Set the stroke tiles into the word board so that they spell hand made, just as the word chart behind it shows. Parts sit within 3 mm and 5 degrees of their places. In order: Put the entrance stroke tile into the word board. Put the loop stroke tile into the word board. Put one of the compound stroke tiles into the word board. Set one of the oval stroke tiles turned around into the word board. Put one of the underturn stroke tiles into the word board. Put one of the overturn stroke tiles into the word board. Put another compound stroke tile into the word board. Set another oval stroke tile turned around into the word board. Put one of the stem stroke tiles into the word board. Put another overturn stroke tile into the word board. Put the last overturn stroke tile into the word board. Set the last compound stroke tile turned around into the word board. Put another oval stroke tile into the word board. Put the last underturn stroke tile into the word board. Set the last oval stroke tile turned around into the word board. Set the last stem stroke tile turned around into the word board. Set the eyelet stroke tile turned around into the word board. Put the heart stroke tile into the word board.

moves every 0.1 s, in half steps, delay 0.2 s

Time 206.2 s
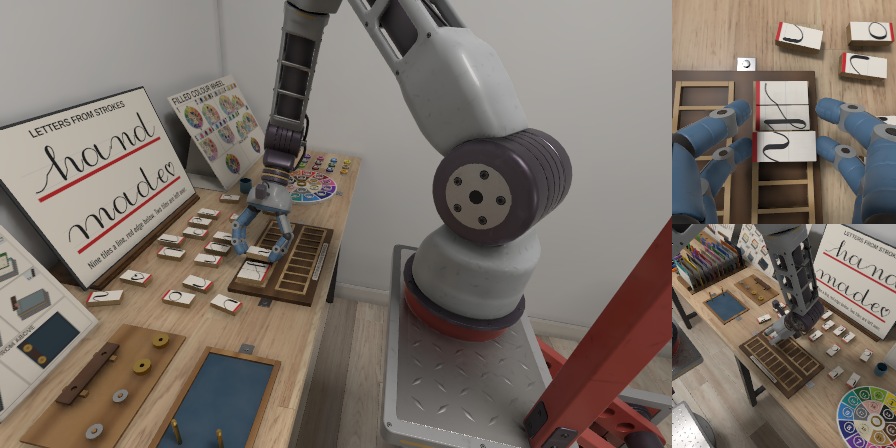C533 R469621396487583445401494515052t518466647i518534646m482534646r482465647e498480407

R501510501
R504504504m500497500
R502504504500500494500
R499508501500500489500t500498500i500502500m500499500r500502499
R496508499500500492500t500495500i500505500m500503500r500498499
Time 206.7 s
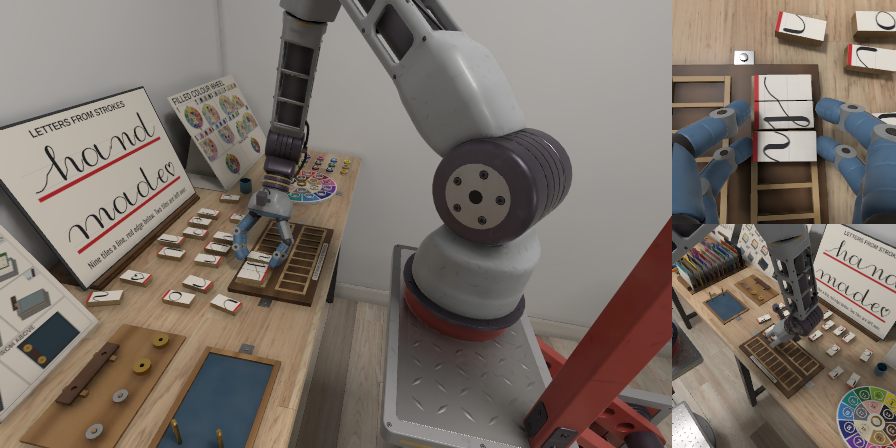C533 R469624397488583445401496516052t518466647i518534646m482535646r482466647e497482409

R498506496t500494500i500506500m500505500r500495499
Ri500505500m500505500r500494500
Rr500495500
hold
hold
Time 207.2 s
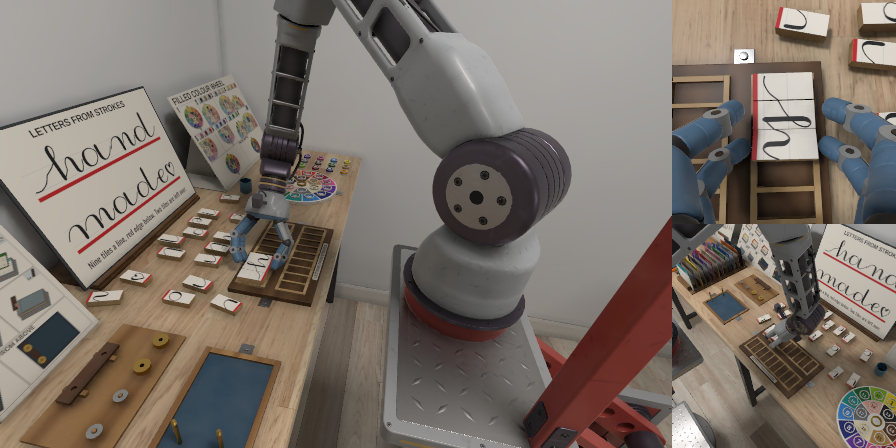C533 R469625396491583445401500516064t518460647i518540646m482540646r482460646e496483408

R498500496514500497500
R497498492531500493500r500500501
R497498489539500490500
R497500492538500492500t500502500i500498500m500498500r500502500
R497500494523500497500t500505500i500495500m500495500r500505500
R500498497508500500500r500505500
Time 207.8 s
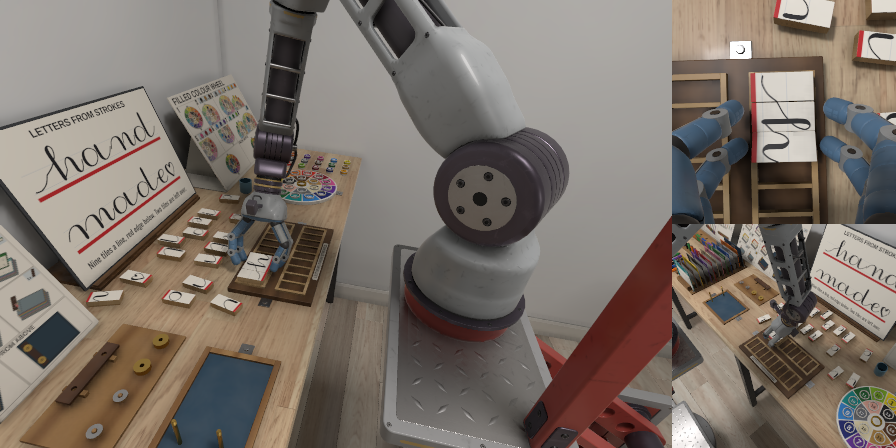C533 R469625395495593464401501516064t518460647i518540646m482540646r482459647e493476397

Rt500504500i500495500m500496500r500505500
Rt500508498i500488498m500488498r500512498
Rt500518496i500475494m500474494r500526494
Rt500499500i500501500m500500501r500501500
Ri500508502m500502501
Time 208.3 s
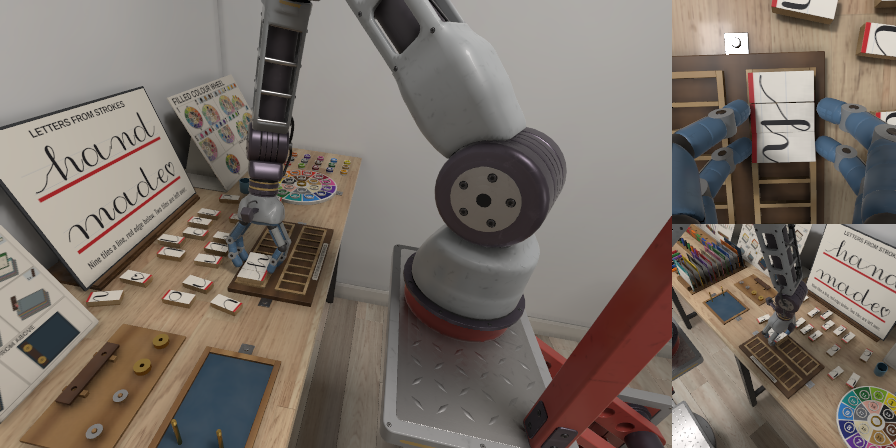C533 R469625395496596471401501516045t518469646i518530646m482533646r482465646e493475395

Rt500490502i500510502
R500502500t500495501i500505501
R500500500t500499500i500501500r500502500
R500492500
R500482500497500500500
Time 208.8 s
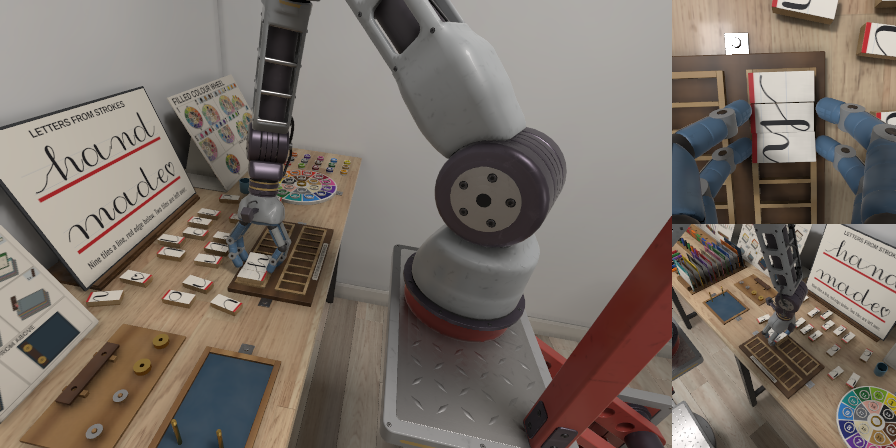C533 R469625395496596471401501516053t518466647i518535647m482535647r482464647e493475395

R502478504486500503500m500499499r500502500
R503480508472500509500r500502500
R503484511462498514500m500498499r500502500
R502490510459498514500
R502494510468498511500
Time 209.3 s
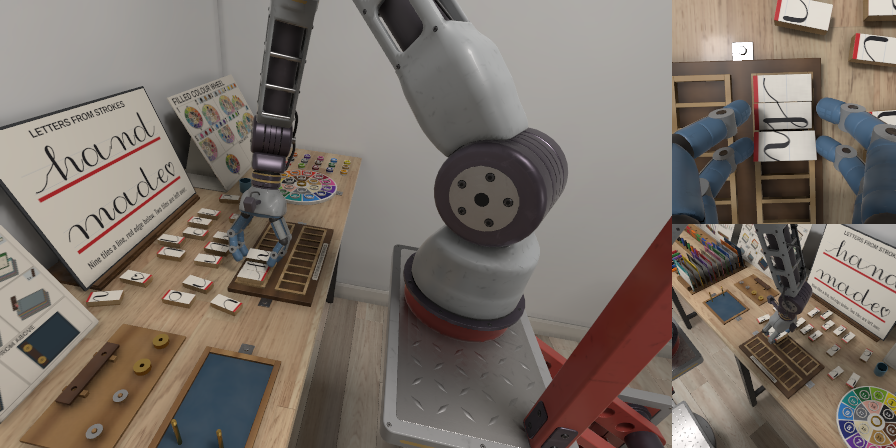C533 R469621396492590458401499516053t518466646i518535647m482535646r482465647e498475401

R502496507479498508500m500498500
R500498503490500505500r500503500
R500500500496500502500
Rm500497500
hold
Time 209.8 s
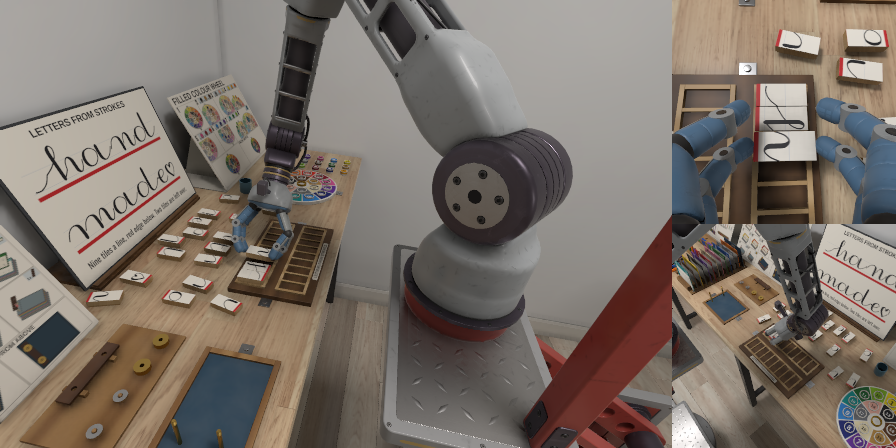C533 R469619397486579440401494515053t518466646i518535647m482535646r482465647e499481409

hold
R501506499
R501512499500498500500m500497500
R501518499r500503499
R501518499
R503512500m500496500
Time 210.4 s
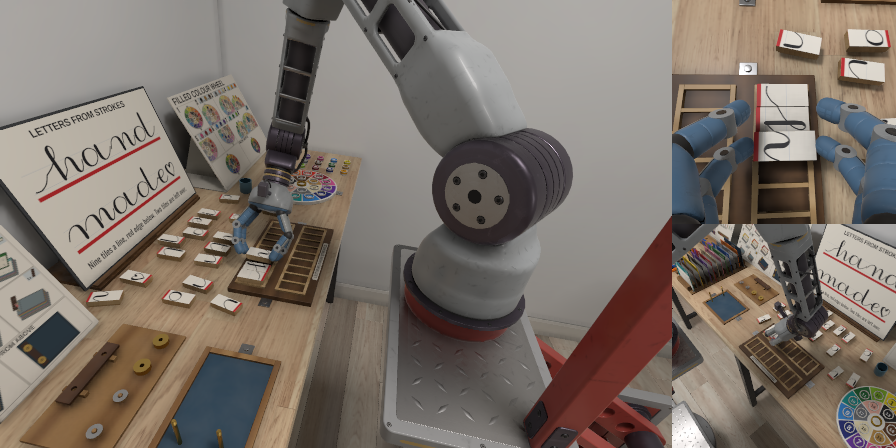C533 R469621396487579440401494514053t518466646i518535647m482535647r482466647e498482410

R504504504501500499500
R502504504500500494500
R496506502498500490500t500498500i500502500m500498499r500500499
R496506499t500495500i500505500m500502499r500496500
R497506497500500497500t500494500i500506500m500504499r500494500
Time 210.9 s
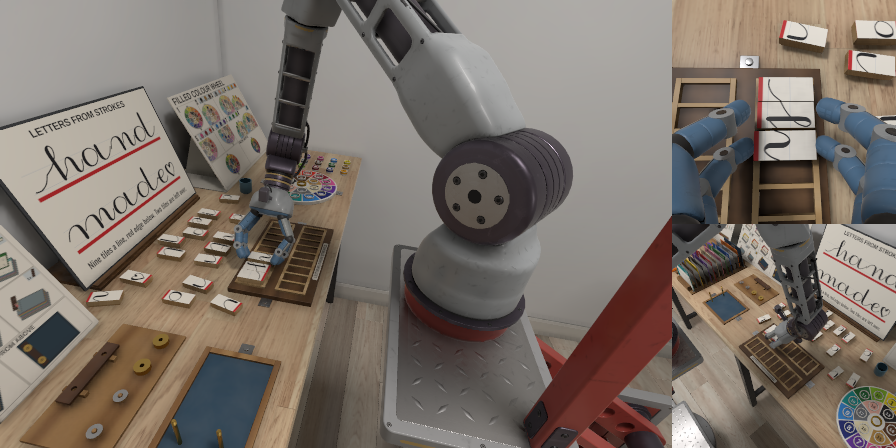C533 R470623397489579439401497514053t518466646i518535647m482535647r482466646e497485411

Rm500505500r500494500
Rm500504500r500496500
hold
hold
R501488499
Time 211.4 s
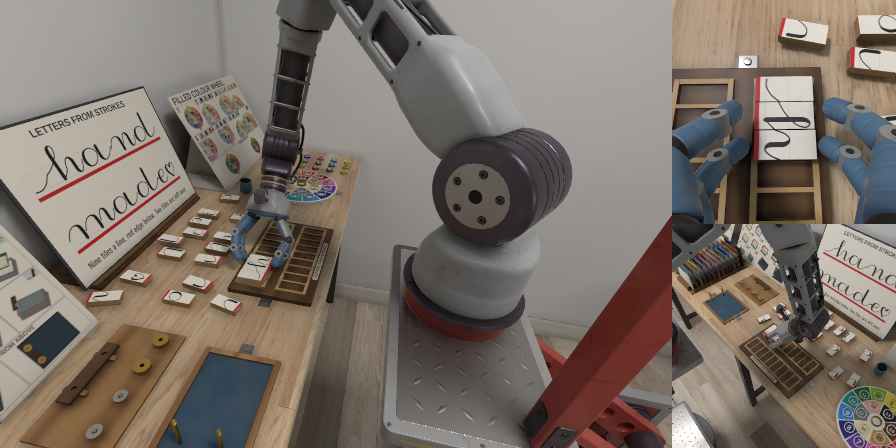C533 R469624396491579439401500514064t518460646i518540647m482540646r482459646e496485411

R497474497
R485466486501500499500
R468466473504500498500
R449472455506502500500
R435482441508502500500
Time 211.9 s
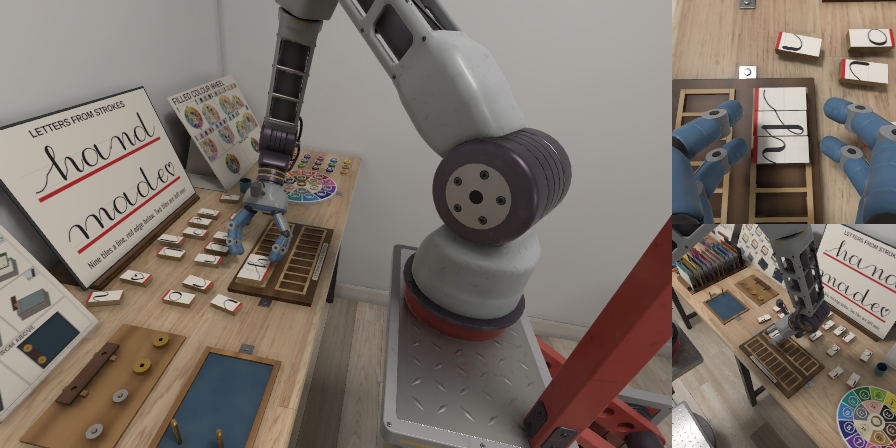C533 R466618394491580441401500514065t518459646i518540647m482540646r482459646e496480405

R427496434510502498500
R425502434508502500500
R426510436508502500500
R429514436508502500500
R436516442507502498500
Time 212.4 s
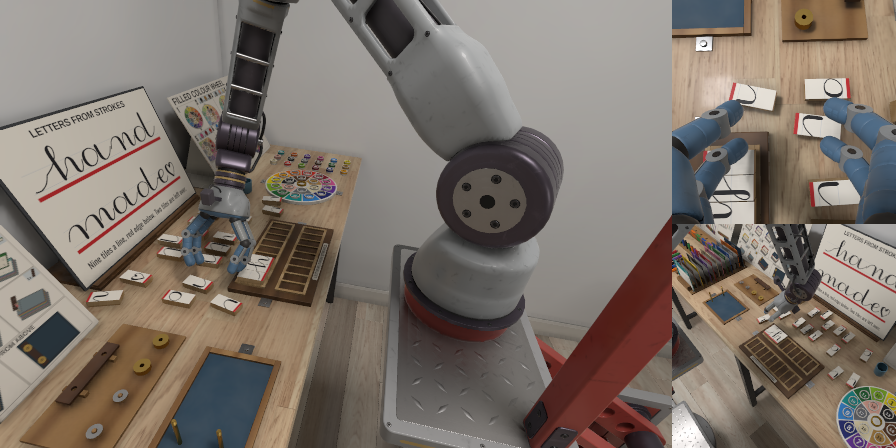C533 R447617377492585448401500516065t518459646i518540647m482540646r482459646e486477389

R446518455506502500500
R465518470504500501500
R480518481
R491510492501500501500
hold
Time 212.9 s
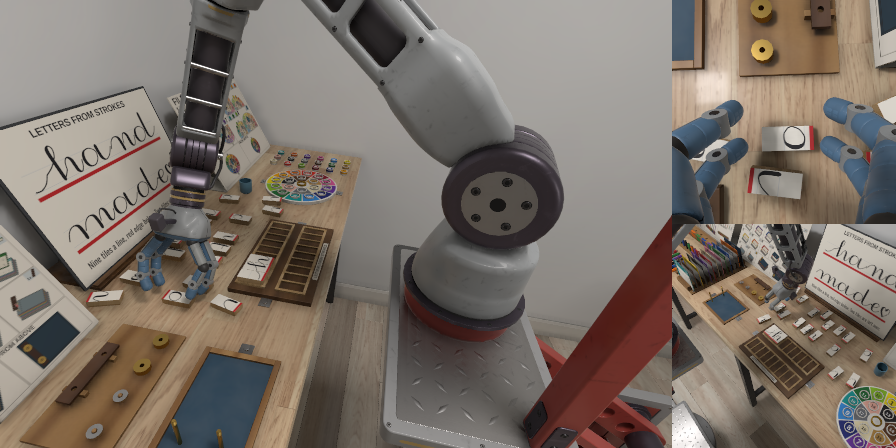C533 R435622367492587452401500516065t518459646i518540647m482540646r482459646e477481380

hold
hold
R500518500
R500536500500498500500t500502500i500498500m500498500r500502500
R500536500t500505500i500495500m500495500r500505500
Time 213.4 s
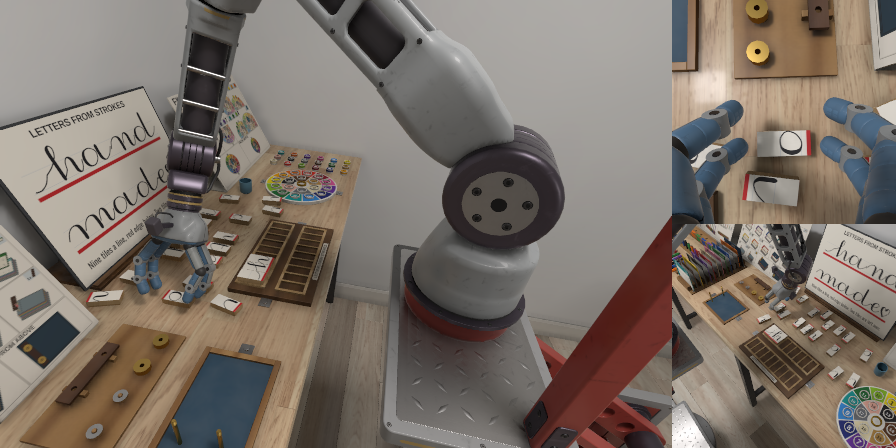C533 R435624366492588452401499516065t518459646i518540647m482540646r482459646e477483380

R500520500
Rt500504500i500495500m500496500r500505500
R500502500t500504500i500493500m500494500r500506500
Rt500513498i500481496m500481497r500519497
R500500500t500521495i500471491m500470491r500530492
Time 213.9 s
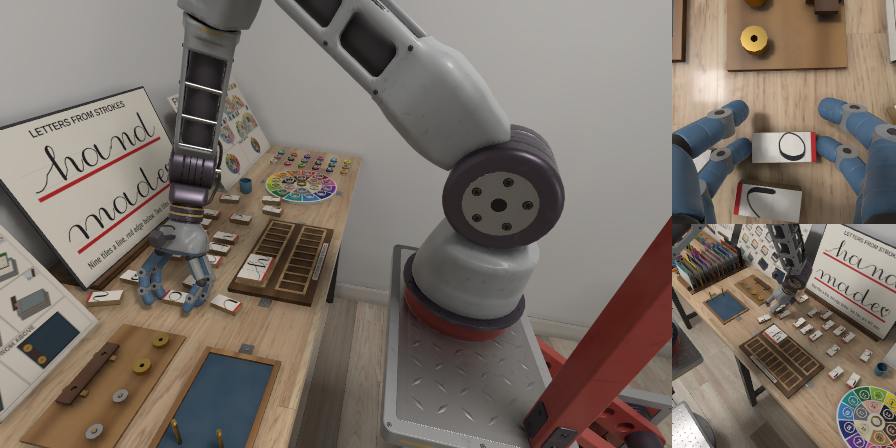C533 R435629366492587452401500516053t518465646i518534647m482535646r482464646e474487381

R500488500t500497500i500505500m500501500r500501500
R503474503500496500500
R512464508500478500500i500519505m500502501
R520464516501456499500t500495501
R529468527503434497500
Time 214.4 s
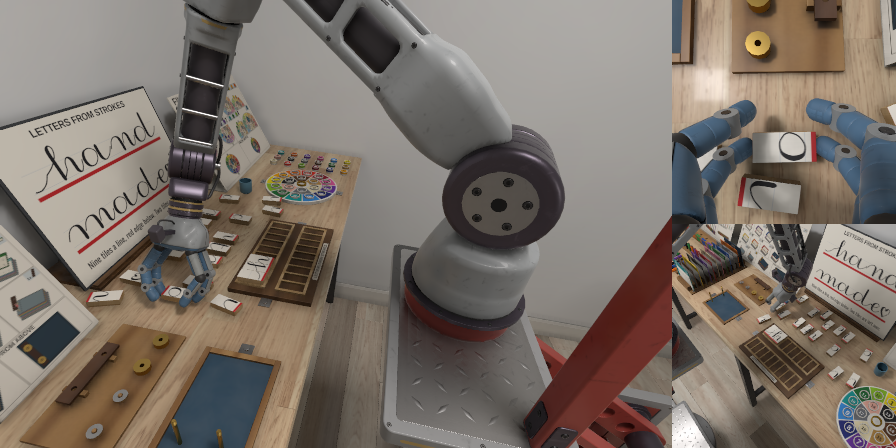C533 R436624367495587452400500509048t518467646i518532646m482535647r482465646e476483381

R535474533504418498500m500499500
R539482537504412498500
R539488537504410498500m500498499r500501501
R539492540504410498500
R538494539504410498500r500502500
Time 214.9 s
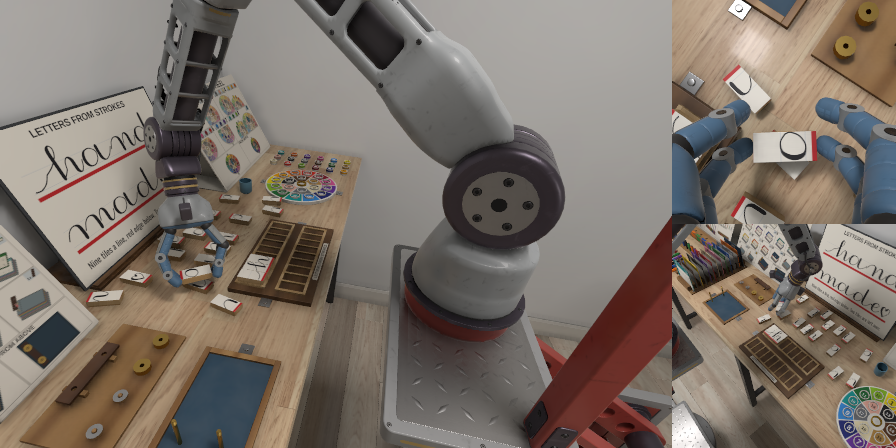C533 R446618376527589463419500442052t518465646i518534647m482536647r482465647e476482379

R538496539503410500500
R538498539503408500500
R537498540504408501500m500498500
R535498541504410501500
R535500541504410501500
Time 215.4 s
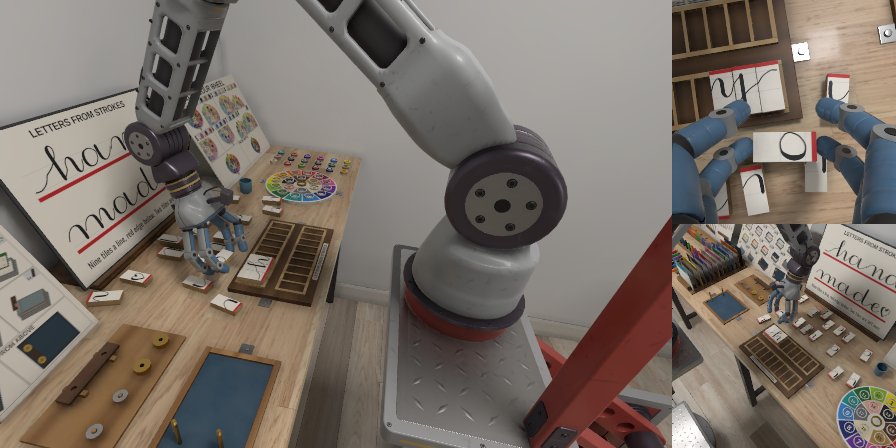C533 R457617388544590496488502401052t518465646i518534647m482535647r482465647e476480373

R534502540503410503500m500497500r500502500
R532504539503410503500
R531504540503410503500
R528506537500416503500r500503499
R528506535500422503500
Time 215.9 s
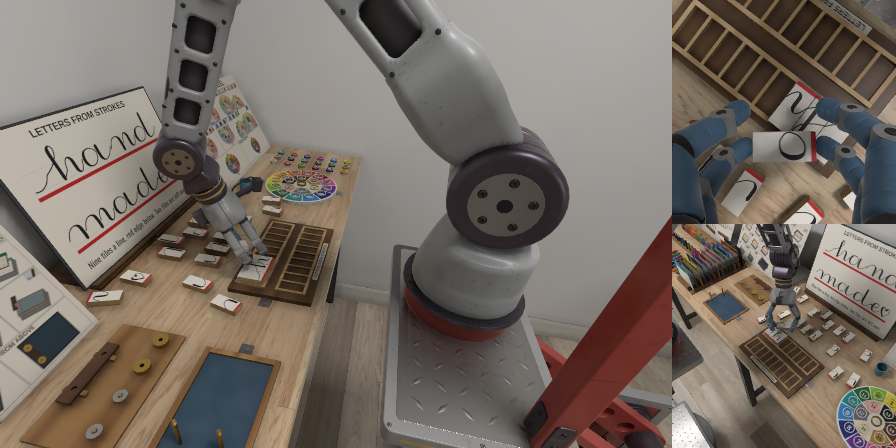C533 R465617400530590530564504424052t518465646i518534647m482535647r482465647e481473370

R523508530501428501500
R521508525500436500500m500497499
R518508522499448501500
R513510515499462501500
R507510507500476500500
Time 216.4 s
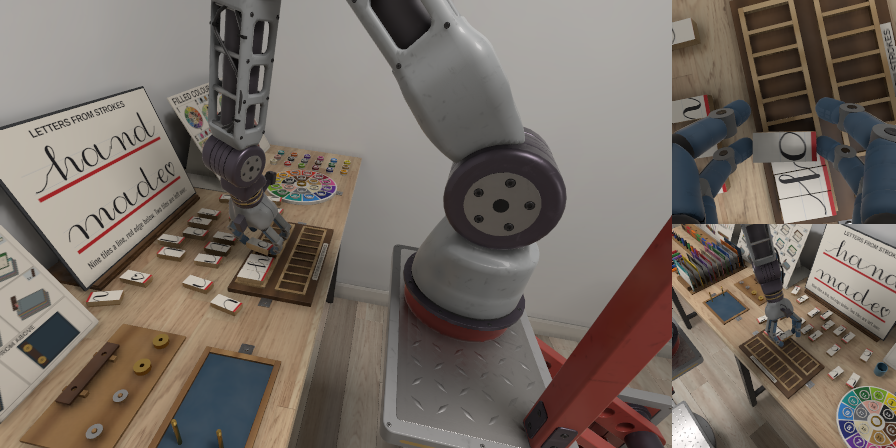C533 R470619409506591540597504475052t518465646i518534647m482535646r482465646e487470374

Rr500503500
Rm500497500
R499500501
hold
Rr500504500
hold
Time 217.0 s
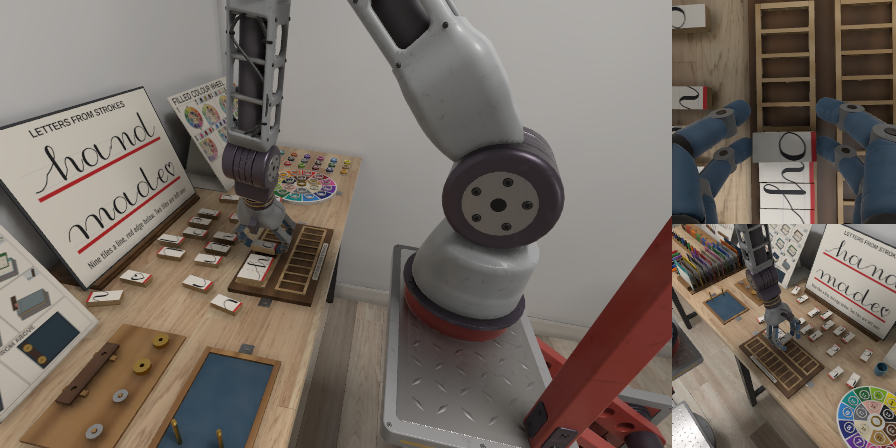C533 R471620410502591541599504485052t518465646i518534647m482535647r482465647e487470376

R500506500
R500514500m500496500
R500518500
R499518499r500503499
R503512500
R504506504
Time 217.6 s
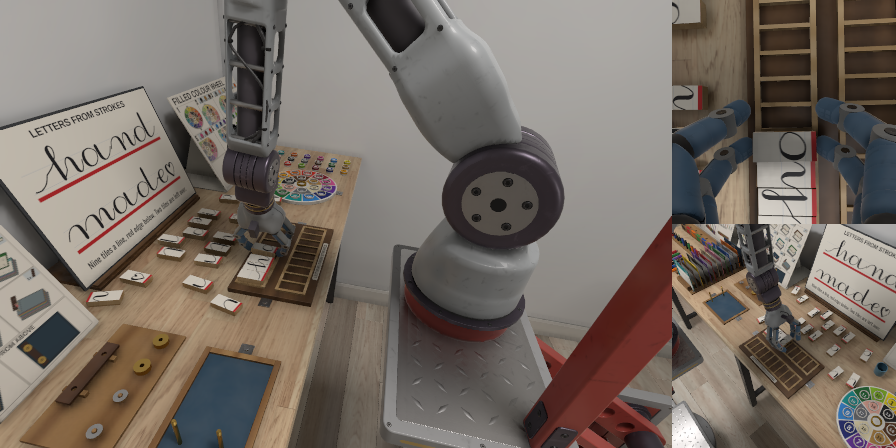C533 R471624409502591541599504485052t518465646i518534647m482535647r482466647e484473377

R503504506500500497500m500496499r500504499
R496506502498500490500t500499500i500502500m500498499r500502499
R497506497t500495500i500505499m500502499r500498499
R497506497t500494500i500507500m500505500r500496500
R500504497i500505500m500505500r500495500
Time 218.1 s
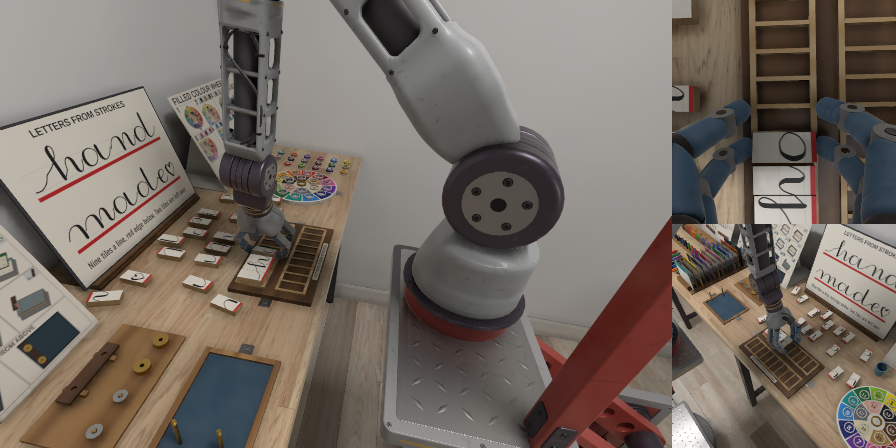C533 R471625410506591540599500485055t518464646i518536647m482535646r482465646e483475378

hold
Rm500503500r500497500
Rm500503500r500498501
R500498500
R500490500
R499478499
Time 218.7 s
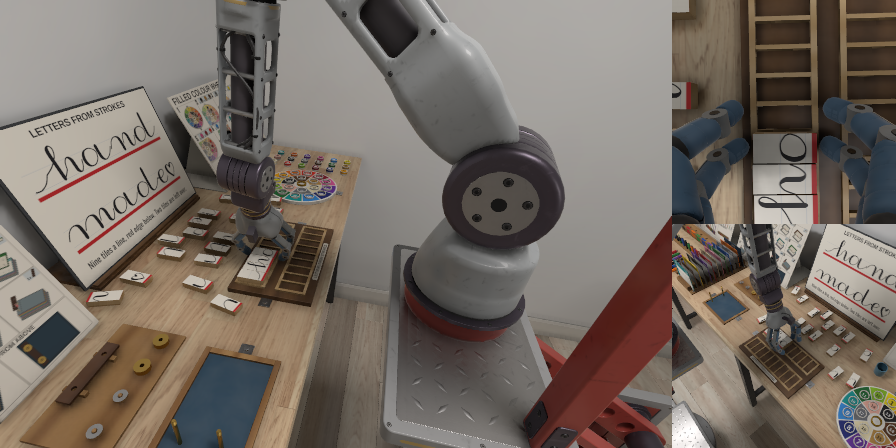C533 R471626409506591540599500485064t518460646i518540647m482541646r482459647e482475378

R486466498501498499500m500499500
R470460494
R446468487504498498500
R423480482506498500500
R412496480507498498500
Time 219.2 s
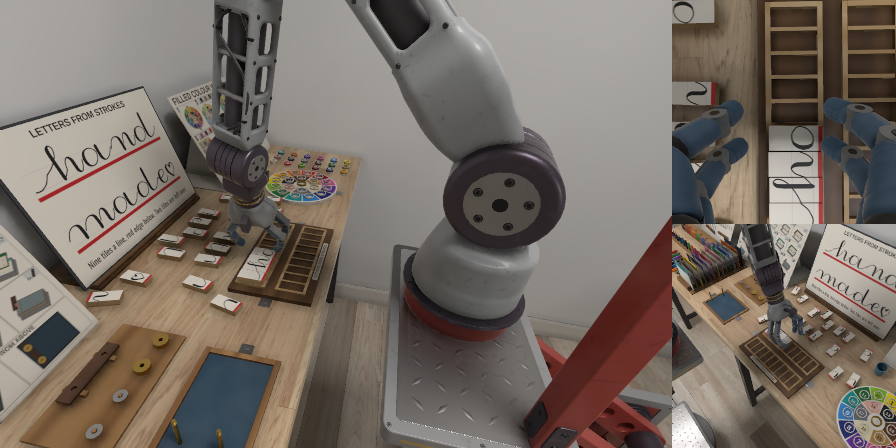C533 R465618408506591542599500486064t518460646i518540647m482541646r482459647e486470372

R410506481508498500500
R420514482
R436518486506498500500
R456520491
R474520495
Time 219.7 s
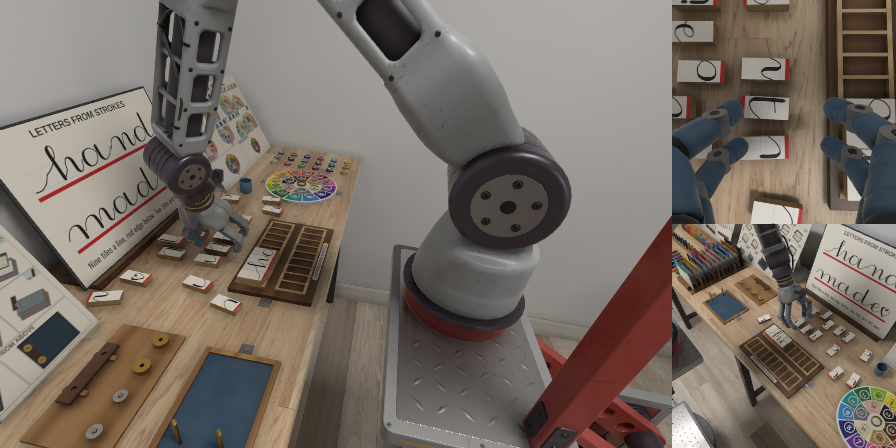C533 R444619404506588547599499488064t518460646i518540647m482541646r482459647e476477365

R490510499
R496504499
hold
hold
R501520501
R503538503t500502500i500498500m500498500r500502500
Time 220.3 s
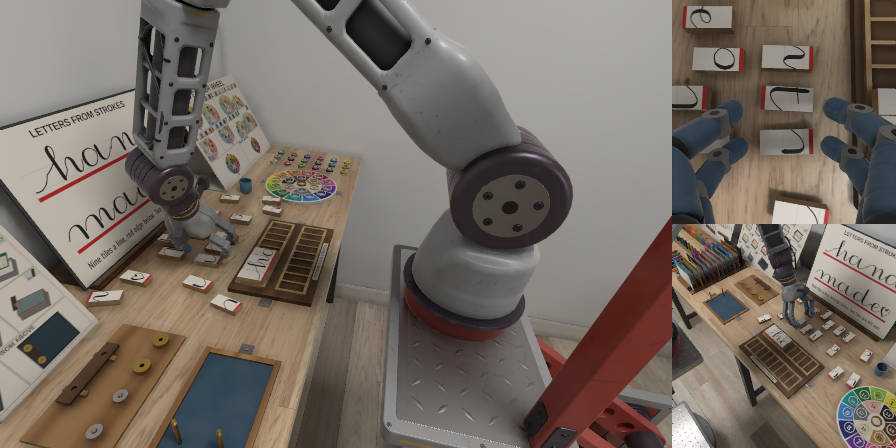C533 R440622403506588548599500488064t518460646i518540647m482541646r482459647e473480364

R501536501t500505500i500495500m500495500r500505500
R503520500
R500510500t500504500i500495500m500495500r500505500
Rt500508499i500488498m500488499r500513498
Rt500519496i500473493m500473494r500527493
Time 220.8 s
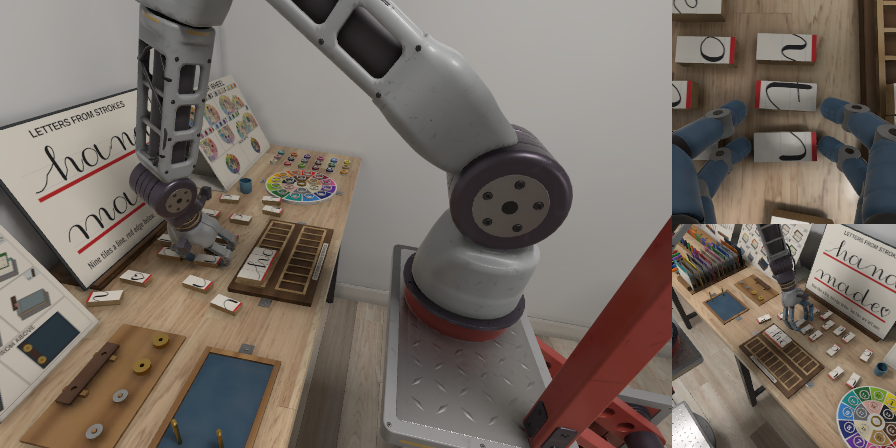C533 R441629403506588548599500488056t518464646i518536647m482537646r482463647e470485365

R500500500t500499500i500501500m500499500r500501500
R500488500t500494501
R503474500r500499500
R514460505
R529452513499502501500m500499500
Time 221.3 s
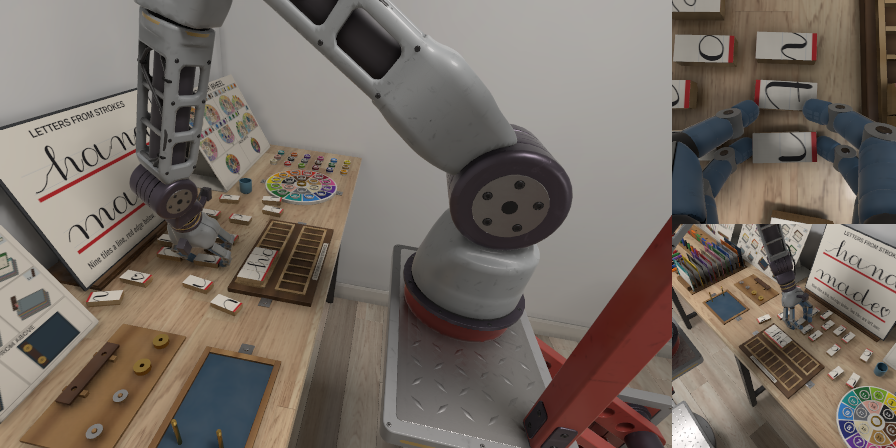C533 R440627403506588548599500489046t518468646i518530646m482535646r482465647e471483365

R554456524496502504500
R577466532495502506500
R590480538493504504500
R592494540494504503500r500502500
R582506536494502503500
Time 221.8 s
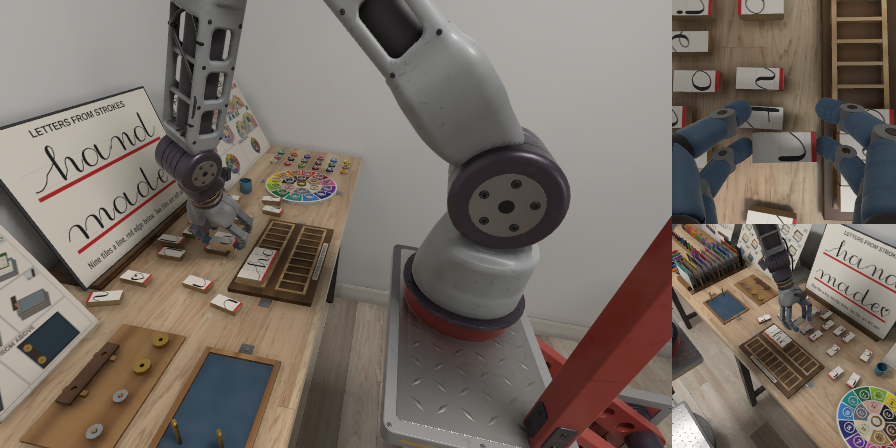C533 R454617409504589545599503487051t518466646i518534646m482535646r482465647e484471371

R567512528496502504500m500498500
R547516520
R527516512r500502500
R511510505499500499500
R504504501
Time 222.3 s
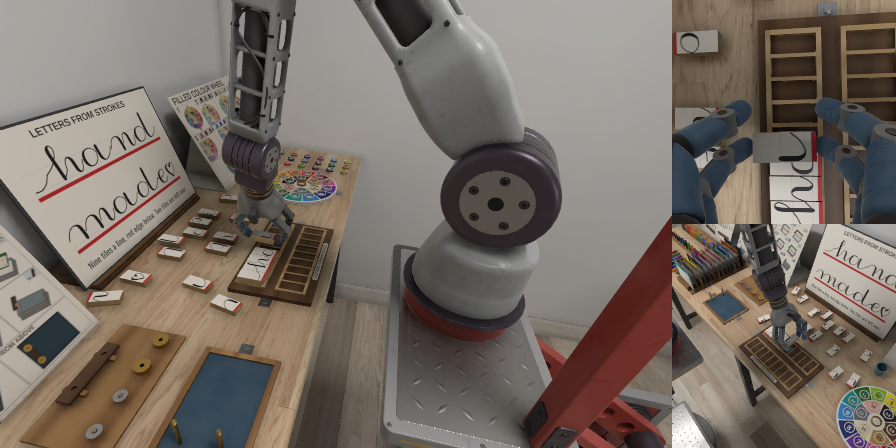C533 R471619416502591542599505485051t518466646i518534646m482535647r482465647e489470380

hold
Rm500497500r500503500
hold
hold
R499510499
R497518497m500497500
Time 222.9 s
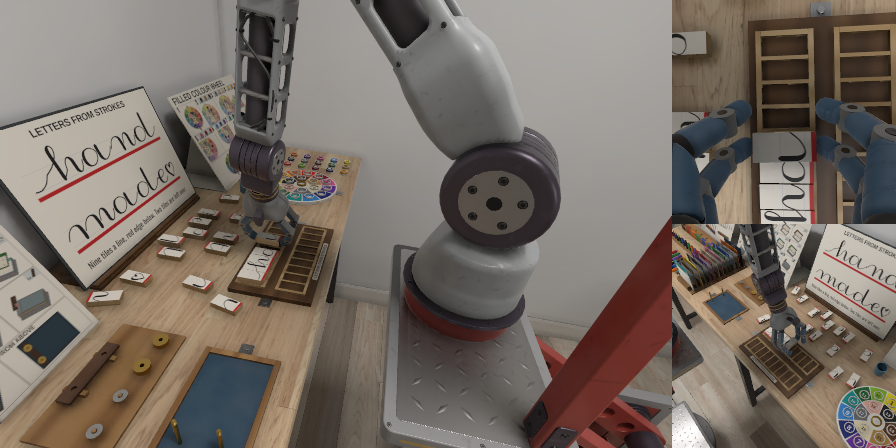C533 R472620416502591541599504485051t518466646i518534646m482535647r482465647e489470381

R498520496
R500518497
R504512501r500503499
R504504504
R502504504500502494500
